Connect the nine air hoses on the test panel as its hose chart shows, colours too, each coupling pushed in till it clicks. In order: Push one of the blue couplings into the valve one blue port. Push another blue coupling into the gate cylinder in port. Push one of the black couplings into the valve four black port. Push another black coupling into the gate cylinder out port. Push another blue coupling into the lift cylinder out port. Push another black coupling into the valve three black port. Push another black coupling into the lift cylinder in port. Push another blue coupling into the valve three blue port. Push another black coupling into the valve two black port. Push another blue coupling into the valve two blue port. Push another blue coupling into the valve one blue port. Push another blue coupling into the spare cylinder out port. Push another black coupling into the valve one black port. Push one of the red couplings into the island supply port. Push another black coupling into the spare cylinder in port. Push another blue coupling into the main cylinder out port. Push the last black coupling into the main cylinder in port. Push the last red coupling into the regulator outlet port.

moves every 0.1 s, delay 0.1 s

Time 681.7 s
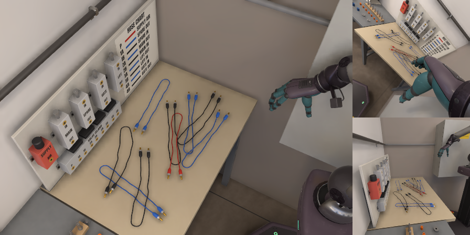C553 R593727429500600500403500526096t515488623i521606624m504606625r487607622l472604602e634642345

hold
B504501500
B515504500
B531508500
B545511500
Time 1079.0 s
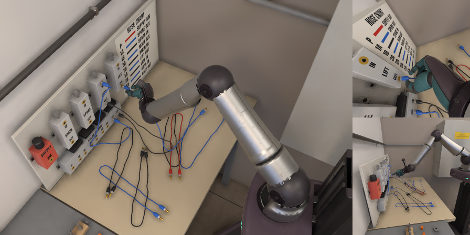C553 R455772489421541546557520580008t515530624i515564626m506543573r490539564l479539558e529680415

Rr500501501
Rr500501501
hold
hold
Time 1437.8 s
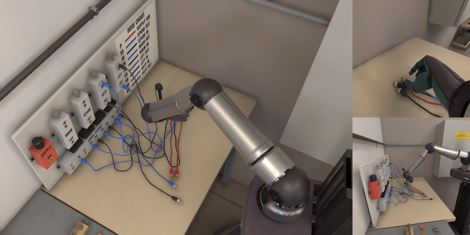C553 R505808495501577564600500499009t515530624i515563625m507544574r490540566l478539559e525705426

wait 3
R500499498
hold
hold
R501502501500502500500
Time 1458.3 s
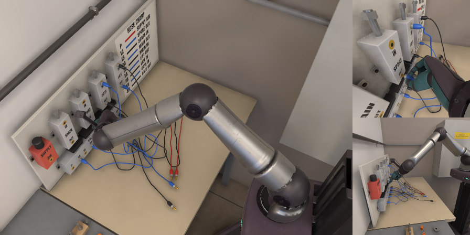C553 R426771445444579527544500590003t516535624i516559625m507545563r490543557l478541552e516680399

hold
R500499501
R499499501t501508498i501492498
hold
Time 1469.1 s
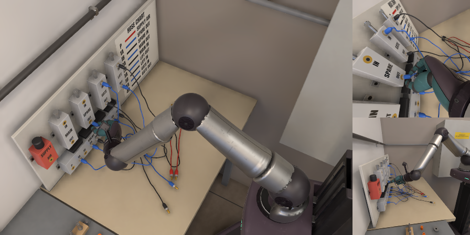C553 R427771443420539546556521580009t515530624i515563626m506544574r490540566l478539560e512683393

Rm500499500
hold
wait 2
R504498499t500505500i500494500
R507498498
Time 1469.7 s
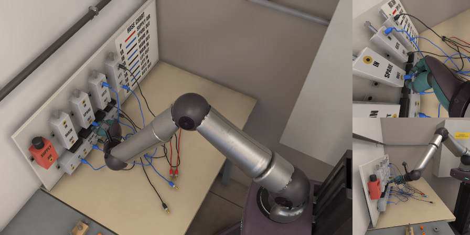C553 R427771443420539546556521580008t515530624i515563626m506543574r490540566l478539560e512683393

R508498498t500505500i501494500
Rt500505500i500499499
Rt500505500
Rt500504498i501493498
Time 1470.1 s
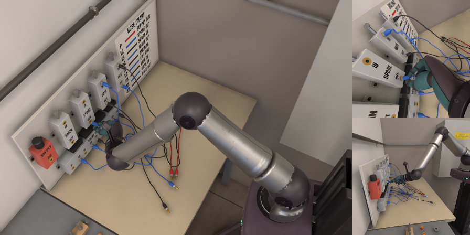C553 R429771443420539546556521580001t515535625i516559626m506543574r490540566l478539560e512681393

Rt501508497i502488497m500500497r500500497l501500498
hold
R500499501m500500497r500500497l501501497
R499499501t501508497m500500497r500500497
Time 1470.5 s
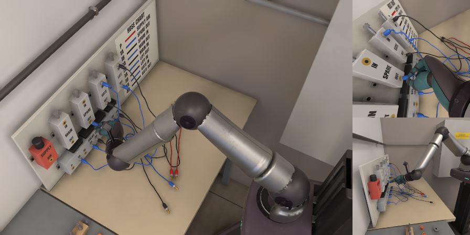C553 R429771443420539546556521580000t515537624i516556625m506543572r490540564l479539558e512681393

R497500502i502490497m500500497r500500497l501500498
R496500503t501510497i502488496m500500497r500500497l500500498
R495500504t501512496i502486495m500500497r500500497l500500498
R494500505t502514495i503484494m500500497l500500498
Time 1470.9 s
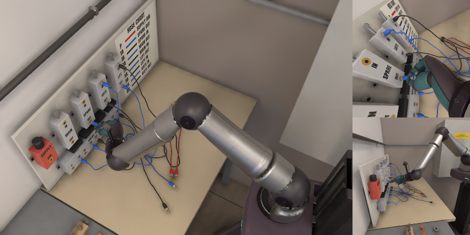C553 R429771443420539546556521580000t514537624i516556626m506543568r490540560l479540555e512682393

R492500506t502516494i503483493m500500497r500501497l500501498
R490500506t503518494i503481492m500500497l500501498
R488499506m500501498l500501498
R487499506t504517494m500501498r500501499
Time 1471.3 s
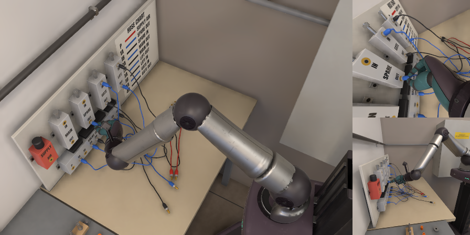C553 R428771444420539546557521580000t513538624i516556626m506544564r490541557l478541552e512683393

Ri504480492l500501499
hold
R491498504t505517493r500502499
hold
hold
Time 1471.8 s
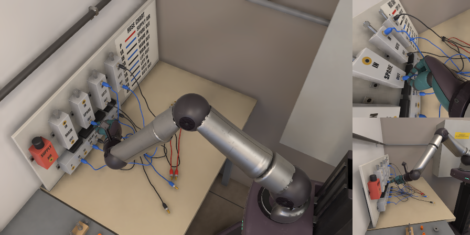C553 R427771444421539546557521580000t512539623i516556626m506545563r490543556l478542551e511684393

R496499502501499501500t505517494
R501499500t504510496i502486494m500500502r500499502l501499501
R502499499t503498500i500499498m500500504r500499504l501499503
R503498498502500500500t502490501i499508499m500498508r500497507l501498507
R509493491509500494500t502489501i499510500m500499509r500498507
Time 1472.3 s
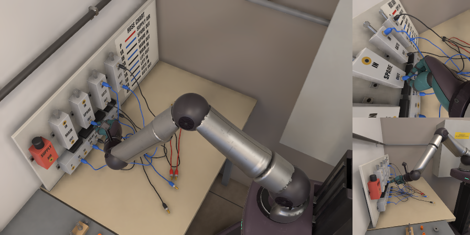C553 R427772444420539546556520580000t513537623i516557625m506544566r490542559l479541553e511683393

R518487483517500488500t502490501i499510500r500499505l500499504
R533481473516499487500t501496501i500504501m500500502l500500502
R546477466510499489500t501500500m500500501r500500502
R558478466502500492500t500501500l500500501
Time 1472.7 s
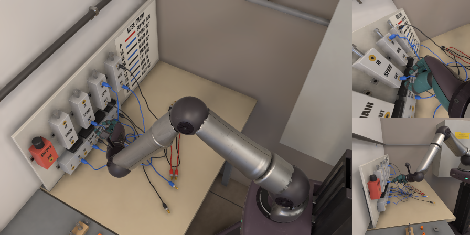C553 R433768439424540551557503582014t515526625i515567625m506543573r490540565l479540559e511681389

R566482468497501493500e532458491
R571490475495503492500
R574497483494504492500
R575505492493506491500
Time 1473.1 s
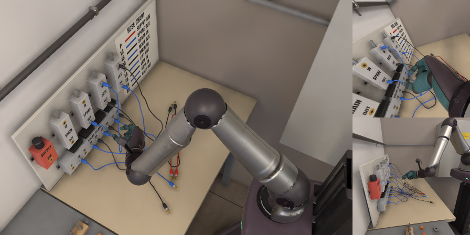C553 R453763430428547551558500582013t515527624i515566626m506543574r490540566l478539559e519669385

R576511501493508491500
R574517510492511491500
R571521520492512491500
R565525529492514492500
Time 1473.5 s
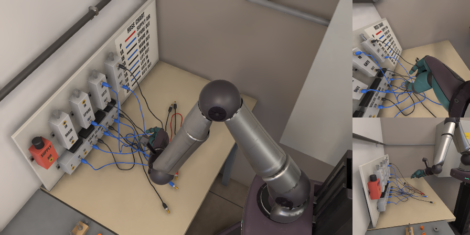C553 R476767430437557553564500577013t515527624i515566626m506543574r490540566l478539559e528661385

R561527537492514493500
R555529544492515493500
R549529550493516494500
R543530555493517494500
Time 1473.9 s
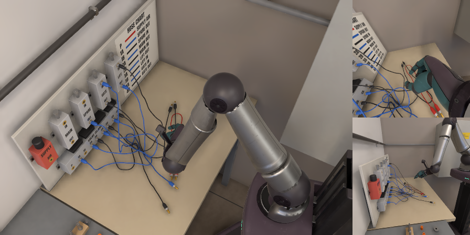C553 R494776442450566556575500566013t515527624i515566626m506543574r490540566l478539559e530661391

R538531559493517495500
R531532562493518496500
R525532564494518497500e499531542
R516532566495518497500
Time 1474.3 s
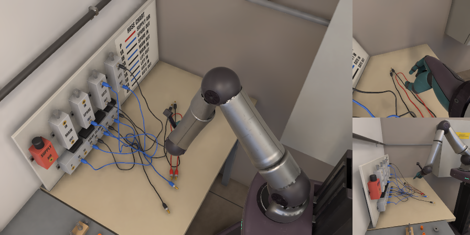C553 R505786460464572559586500551013t515527624i515566626m506543574r490540566l478539559e530667401

R509533568495518498500
R499533568495519498500
R490532567496519499500
R483530562496518499500
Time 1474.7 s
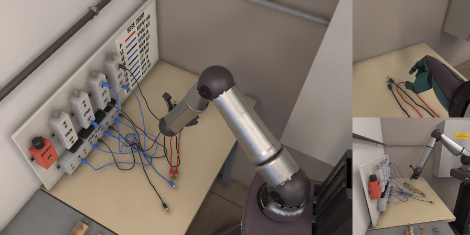C553 R508796481478576561594500534013t515527624i515566626m506543574r490540566l478539559e529679414

R479527554497516500500
R480522542498512500500
R483516530499508500500
R489509518
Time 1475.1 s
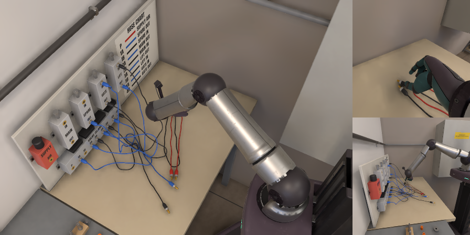C553 R502805498489578561598500518013t515527624i515566626m506543574r490540566l478539559e526697424

hold
hold
hold
hold
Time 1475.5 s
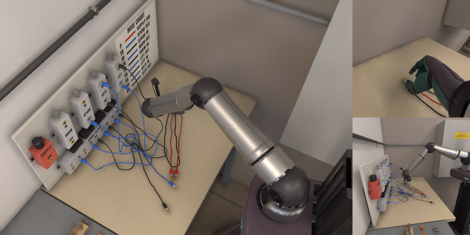C553 R499806501491579561599500515013t515527624i515566626m506543574r490540566l478539559e525704426

hold
hold
hold
R500499499
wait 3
R503504494500501500500
R505509490500502500500
R507516487500503500500
R506519487500503500500
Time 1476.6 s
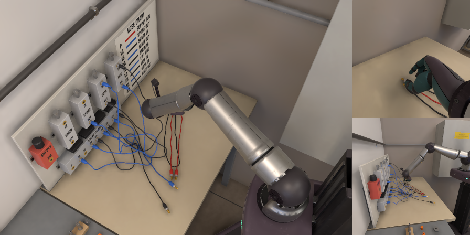C553 R500807500491579561599500515013t515527624i515566626m506543574r490540566l478539559e525704426

R505518490
R503515494
R502510499500501500500
R500507503
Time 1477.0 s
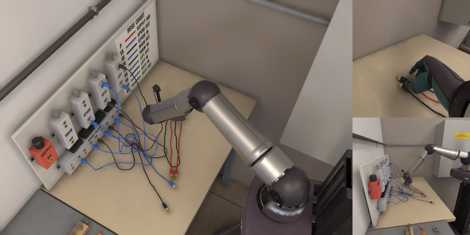C553 R501813497493579561599500512013t515527624i515566626m506543574r490540566l478539559e524708426

R498503507
R497502511
R496501513
R497501514
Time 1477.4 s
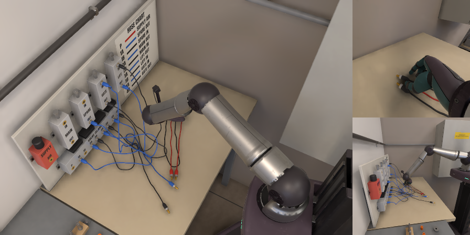C553 R501815499493579561599500511013t515528624i515566626m506543574r490540566l478539559e523710427

hold
R499500506t499500500
hold
Ri499499499
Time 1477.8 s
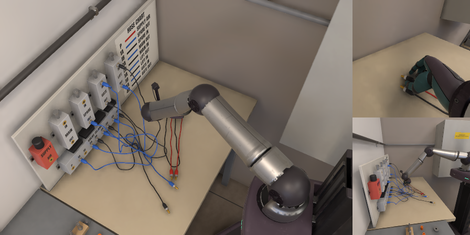C553 R500815502493579561599500511012t516528624i516566626m506543574r490540566l478539559e524713428

hold
hold
R500501499500502500500t499504500i500496500
R499501498500504500500i500497500
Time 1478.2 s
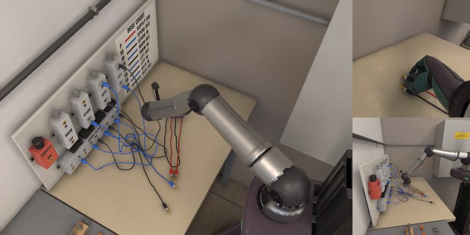C553 R500815503493579561599500511011t515529624i515565625m506543574r490540566l478539559e524713428

Ri500496500
Rt499504500i500496500
Rt499504500
Rt499505500i500496500
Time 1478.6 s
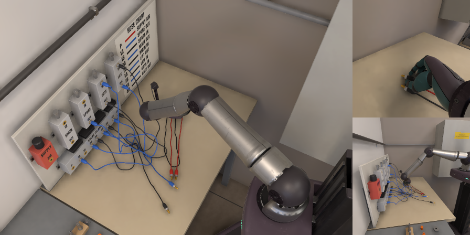C553 R499815502495579562600500508006t516532624i515561625m506543574r490540566l478539559e523714428

Rt499505500i501496501
Rt499503499i500498499
Rt499507497i501494497m500500499r500501498l501500499
Rt500512496i502490496m500500497r500500497l501500497
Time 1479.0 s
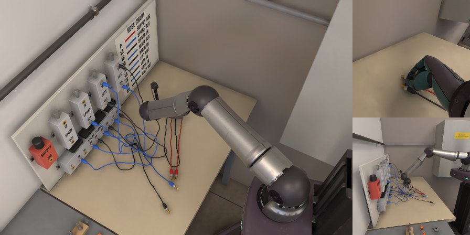C553 R499815502495579562600500508003t516533625i516559626m506543574r490540566l478539559e523715427

Rt500513495i502490496
Rt500512496m500500497r500500497l500500497
Ri501489496m500500497r500500497
Rt499511497m500500497r500500497l500500498
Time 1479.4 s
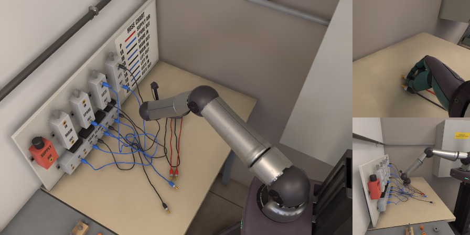C553 R499815502495579562600500508001t517535624i516558625m506544571r490540563l479540556e523715428

Rm500500497r500500497l501501498
hold
Rm500500497r500501497l500501498
hold
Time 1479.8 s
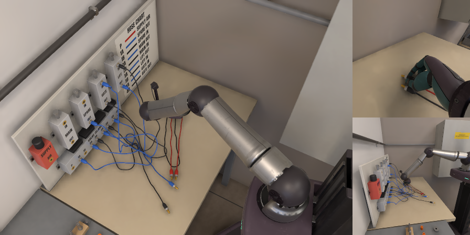C553 R499815502495579562600500508001t517535624i516558625m506544567r491540559l479540554e523715428

R501499499m500500497l500500498
R500496499m500500497r499501499l500501498
R499493499
R494488497501499501500t499509497i501491497m500501498r499501499
R489486495501498501500t500506498i501494498m500501500r500502499
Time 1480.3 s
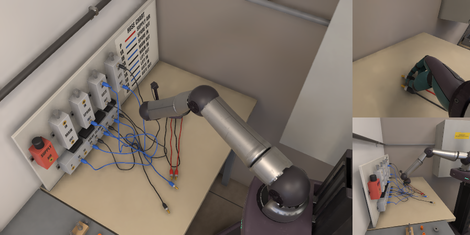C553 R499815502495579561600500508001t516535624i516558625m507544563r490541557l478542551e523714427

R485487493t501504499i501496499m500500501r500501500l500500501
R484490492501498500500m500500503r500500502l500499502
R485494492
R487497493t500505499
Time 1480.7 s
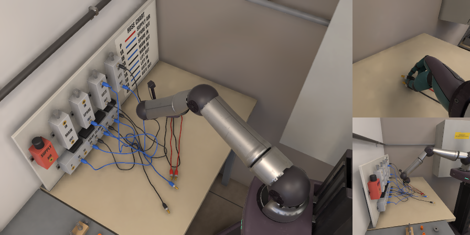C553 R495811501494578562600501510002t516534624i516559625m507544564r490542557l478542552e522712426

R491498495
hold
hold
hold
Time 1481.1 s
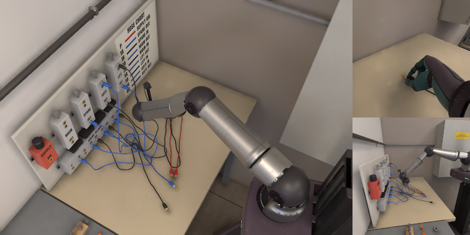C553 R492810499493578562599500510003t516535624i516559625m507545565r490542558l478541553e521713425

hold
hold
hold
hold
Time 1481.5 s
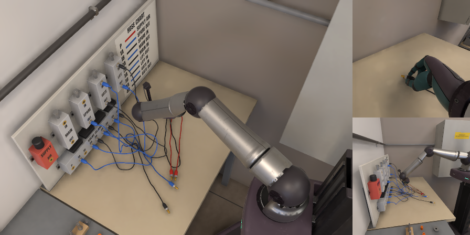C553 R491810499493578562599500510003t516535624i516559625m507545565r490542558l478541553e521713425

hold
hold
hold
hold
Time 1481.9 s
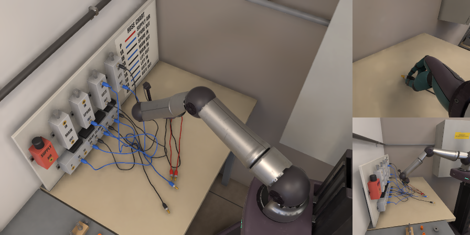C553 R491810499493578562599500510003t516535624i516559625m507545565r490542558l478541553e521713425

hold
hold
Rt501505499m500499501r500500501l501500501
hold
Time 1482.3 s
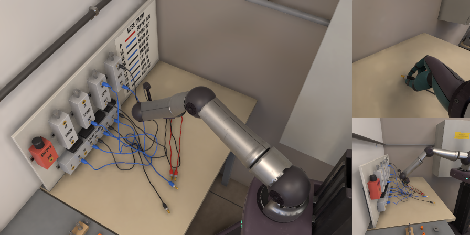C553 R491810499493578562599500510003t516535624i516559625m507545565r490542558l478541553e521713425

hold
hold
R500501500t501504499i500496499
R500502500t501503499m500500501
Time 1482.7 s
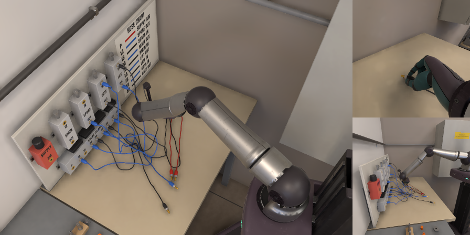C553 R491810499493578562599500510002t516535625i516559625m507544566r490542559l479541554e521713425

R500504499
R500503499r500499501l500499501
R501503499m500500501
R501502499
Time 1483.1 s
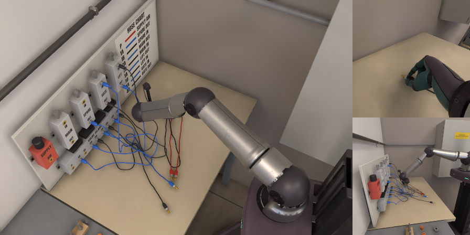C553 R491811499493578562599500510002t517534625i516559625m507544567r490542560l479541554e520714425

R501502499
Rt499503499i500497499
Rm500500501r500500501l501500501
hold
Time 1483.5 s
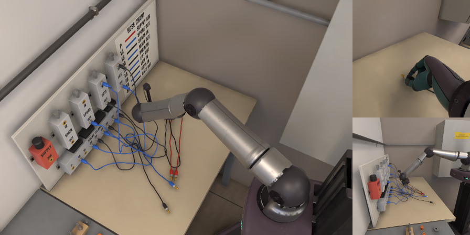C553 R491812499493578562599500510002t518534625i516559625m507543568r490541560l478540555e520714425

hold
Rm499500501
hold
Rt498502499i500498499r500500501
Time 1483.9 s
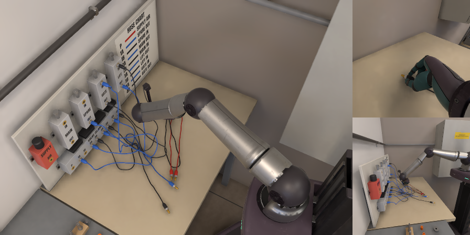C553 R491812499493578563599500510002t517534624i516559625m507543569r490541561l479540555e520714425

Rm500500501l500500501
hold
R501501499
hold
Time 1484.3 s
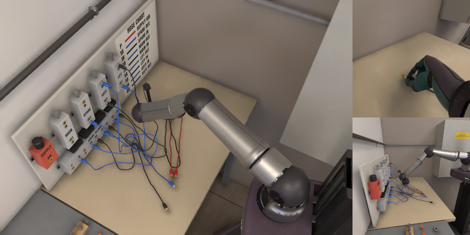C553 R491812499493578563599500510003t517534624i516559625m506543570r490541562l479540556e520714425

hold
hold
hold
hold
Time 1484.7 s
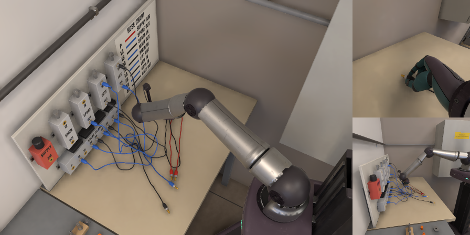C553 R491812499493578563599500510003t517534624i516559625m506543570r490541562l479540556e520714425

hold
hold
hold
hold
